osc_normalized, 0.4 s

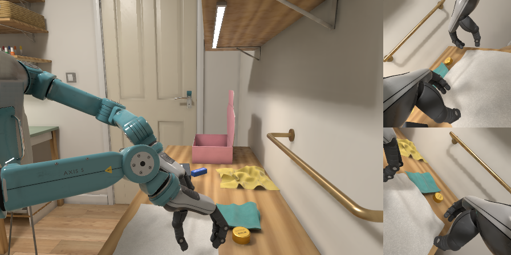R 696 -114 51, 8 2 -100, 97 23 8, 49, tips 15 15 124, 21 79 125, 4 79 125. L 614 63 50, 2 0 -100, -98 20 -2, 50, tips 15 -14 124, 21 -79 125, 4 -79 125. Base. Camera 704 -545 378, -6 98 -19, 100 6 0

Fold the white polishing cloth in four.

[-0.236, 0.006, 0.031, -0.015, 0.055, -0.093, -0.04, 0.000, 0.000, 0.000, 0.000, 0.000, 0.000, 0.000, 0.000, 0.000, 0.036, 0.089, 0.037, -0.002, -0.002, 0.060, -0.05, 0.000, 0.000, 0.000, 0.000, 0.000, 0.000, 0.000, 0.000, 0.000, 0.000, 0.000, 0.000]
